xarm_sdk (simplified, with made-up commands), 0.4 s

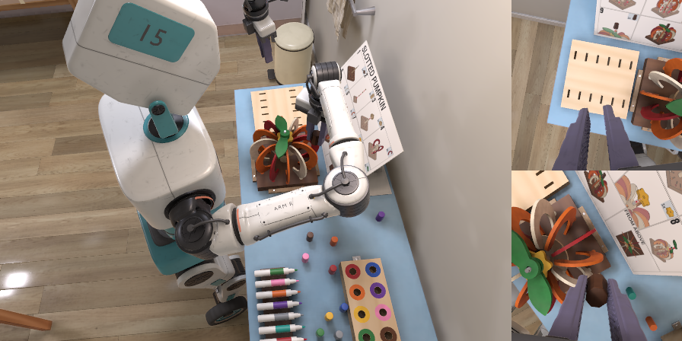R 455 -32 237, 0 0 -100, 52 -86 0, 26. L 444 281 304, 14 0 -99, 0 -100 0, 19. Base. Camera 83 -537 1138, 16 47 -87, 91 -41 -6
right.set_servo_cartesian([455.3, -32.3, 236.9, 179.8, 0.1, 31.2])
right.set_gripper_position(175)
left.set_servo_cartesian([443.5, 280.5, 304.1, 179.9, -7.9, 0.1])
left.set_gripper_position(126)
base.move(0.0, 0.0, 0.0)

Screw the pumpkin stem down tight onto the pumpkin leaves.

right.set_servo_cartesian([415.0, 47.3, 240.2, 180.0, 0.0, 44.5])
right.set_gripper_position(1)
left.set_servo_cartesian([443.6, 280.6, 304.1, 179.9, -7.9, 0.1])
